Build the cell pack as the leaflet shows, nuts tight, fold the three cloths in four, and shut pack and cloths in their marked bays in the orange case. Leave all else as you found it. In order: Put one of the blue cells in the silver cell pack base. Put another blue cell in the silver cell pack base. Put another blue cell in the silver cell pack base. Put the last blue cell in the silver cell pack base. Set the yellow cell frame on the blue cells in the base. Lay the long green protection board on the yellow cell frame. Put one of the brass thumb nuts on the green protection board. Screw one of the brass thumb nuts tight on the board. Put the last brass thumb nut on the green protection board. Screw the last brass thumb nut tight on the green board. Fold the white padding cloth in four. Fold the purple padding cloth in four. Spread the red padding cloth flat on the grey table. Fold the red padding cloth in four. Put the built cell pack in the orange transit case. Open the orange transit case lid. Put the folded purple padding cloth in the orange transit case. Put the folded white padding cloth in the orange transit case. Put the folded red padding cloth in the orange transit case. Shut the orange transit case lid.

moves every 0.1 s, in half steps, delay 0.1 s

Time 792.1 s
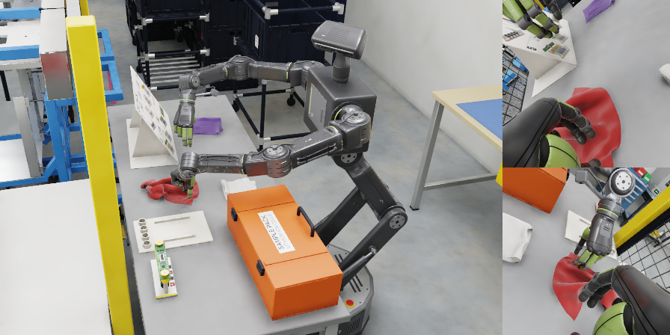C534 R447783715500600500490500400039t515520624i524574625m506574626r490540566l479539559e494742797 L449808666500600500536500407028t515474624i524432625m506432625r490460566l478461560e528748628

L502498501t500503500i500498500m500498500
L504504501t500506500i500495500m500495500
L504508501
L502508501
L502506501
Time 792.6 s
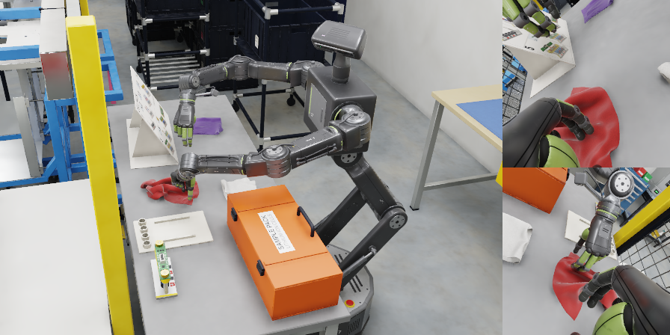C534 R447783715500600500490500400039t515520624i524574625m506574626r490540566l479539559e494742797 L449809667500600500535500406040t515481624i524426625m507426625r490460566l478461560e528749629

L504504501
L504500499
hold
hold
hold
L502502501
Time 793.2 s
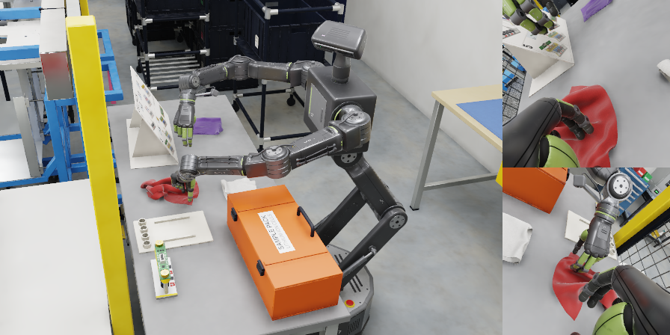C534 R447783715500600500490500400039t515520624i524574625m506574626r490540566l479539559e494742797 L449810667500600500535500406041t515481624i524425625m507425625r490460566l478461560e528750629

L502510501
L504510501
L504506499
L504504499
L504504501
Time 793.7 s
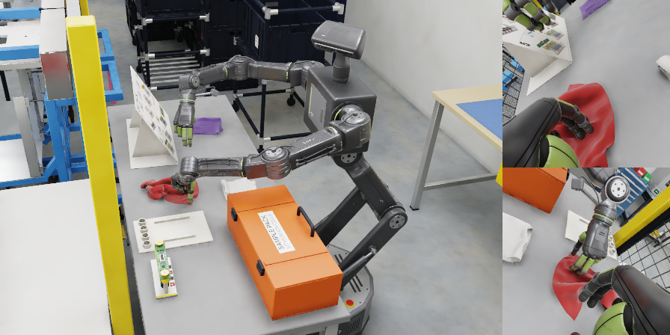C534 R447783715500600500490500400039t515520624i524574625m506574626r490540566l479539559e494742797 L449813667500600500535500406041t515481624i524425625m507425625r490460566l478461560e528751630

L504504501
hold
L504504499
Li500499500
Lt501499501
hold
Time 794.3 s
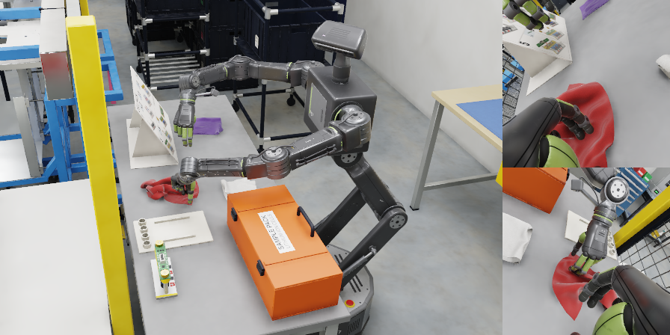C534 R447783715500600500490500400039t515520624i524574625m506574626r490540566l479539559e494742797 L449813667500600500536500407041t515482624i524425625m507425625r490460566l478461560e527751630

hold
L504506501
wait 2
Lt501501500i500499500m500498500
L504506499498500499500
L504504501495500497500t501499499i500501500m500501500
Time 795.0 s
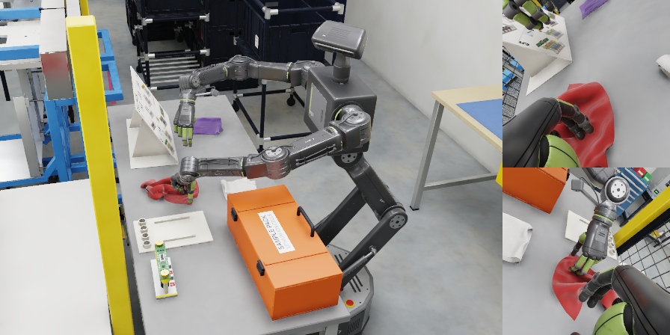C534 R447783715500600500490500400039t515520624i524574625m506574626r490540566l479539559e494742797 L449813667500600500536500407042t515482625i524425625m507425625r490460566l478461560e527751631

hold
L504506499498500499500t500496499m500501500
Lt499500500
L505504496t499499500i500501500m500502500
Lt500497500r500500499l500500499
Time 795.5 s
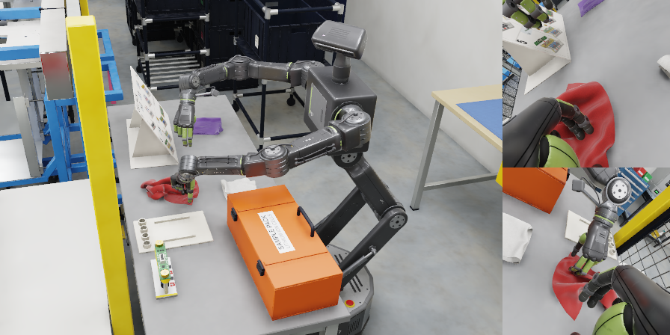C534 R447783715500600500490500400039t515520624i524574625m506574626r490540566l479539559e494742797 L449813667501600497536497407039t515480624i524426625m507426625r490460566l478461560e527751632

Lt500500501i500500501m500500501l501500500
Lt500497500i500502500m500501500
L506506498t501489498i499506499m500505499r500499498l501499498
L506506498t502480495i499511498m499510497r500500497l501500497
Lt502481495i499511498m499510497r500500497
Li499508499m500508498r500500497l500500497
